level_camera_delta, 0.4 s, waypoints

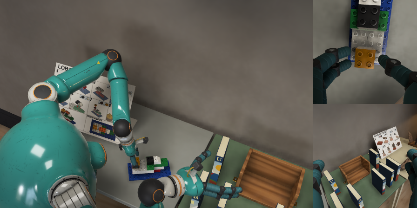R 239 903 691, 86 21 47, 47 4 -88, 126, tips 0 -75 146, 12 74 147, -12 74 147. L -13 1349 1088, 24 96 12, 17 8 -98, 42, tips 0 30 145, 12 -29 147, -12 -29 146. Base. Camera 1439, 4 68 73, 100 -6 0

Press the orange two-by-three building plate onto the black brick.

R500500500 L500448500500500500501t500501501i500500500m500500500 B500500500
